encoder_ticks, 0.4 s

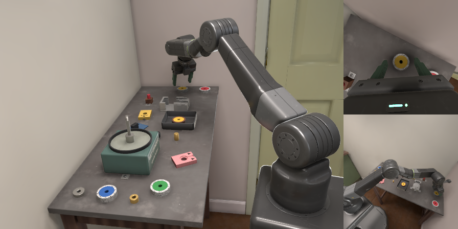R joints 42 68 30 -3 59 6, 616 -603 953, 26 -29 -92, -74 -68 0, 74. Torso joints 468. Base. Camera 118 685 1447, 36 -82 -44, -93 -37 -7
2527,2818,2393,2018,2723,2117,74,468,0,0,2048

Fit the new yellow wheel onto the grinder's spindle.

2527,2830,2397,2017,2707,2118,70,468,0,0,2048
